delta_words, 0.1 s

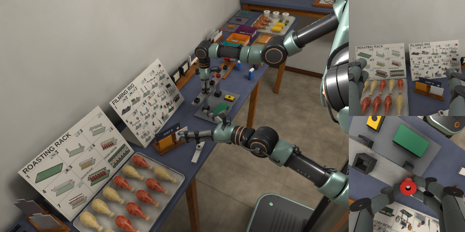R 73 832 1043, 0 100 0, -1 0 -100, 16, tips 0 -17 144, 12 18 146, -12 15 145. L 5 617 588, -81 18 56, 59 11 80, 126, tips 0 75 145, 12 -74 147, -12 -74 147. Base. Camera 1000, -8 69 72, 99 11 0

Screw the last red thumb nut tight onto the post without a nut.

R right 2 cw 26 close 15t500517493i500485495m500489496 L right 0 tipaway 0 B500500500
